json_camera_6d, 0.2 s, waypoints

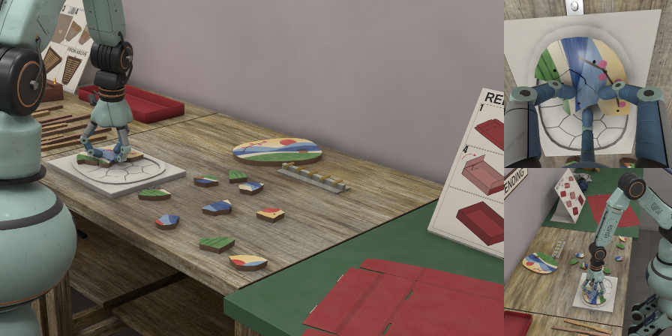R -332 -26 1872, -8 90 43, 98 0 18, 37, tips 0 -28 132, 22 12 132, -23 12 133. Base. Camera 660, 1 -94 -35
{"arm": {"position": [-0.332, -0.026, 1.872], "rotation": [-0.167, -0.433, 0.886, 0.983, -0.004, 0.184], "gripper": 0.037, "thumb": [0.000, -0.028, 0.132], "index": [0.022, 0.012, 0.132], "middle": [-0.023, 0.012, 0.133]}, "base": [0.000, 0.000, 0.000]}

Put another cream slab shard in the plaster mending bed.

{"arm": {"position": [-0.330, -0.032, 1.869], "rotation": [-0.167, -0.433, 0.886, 0.983, -0.004, 0.183], "gripper": 0.038, "thumb": [0.000, -0.027, 0.132], "index": [0.023, 0.013, 0.132], "middle": [-0.024, 0.013, 0.133]}, "base": [0.000, 0.000, 0.000]}
